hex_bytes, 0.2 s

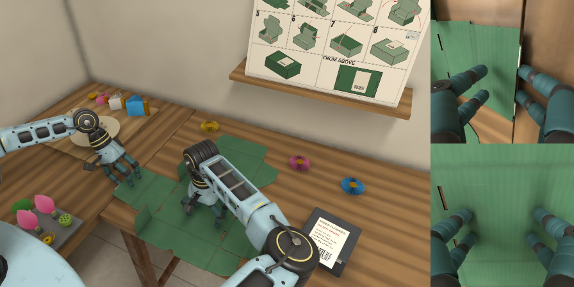R -46 732 541, 0 100 0, -89 0 46, 73, tips 18 -44 131, 19 45 131, -19 39 131, -19 -44 131. L -290 722 668, 41 89 -21, -79 46 40, 35, tips 19 26 131, 19 -25 131, -19 -25 131, -19 25 131. Base. Camera 1509, -2 66 75, 100 3 0

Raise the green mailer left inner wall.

8008008008008008005A98008008008008008008008008008008008008017A77C18407F4806AF3800800800800800800800800800800800800800800800
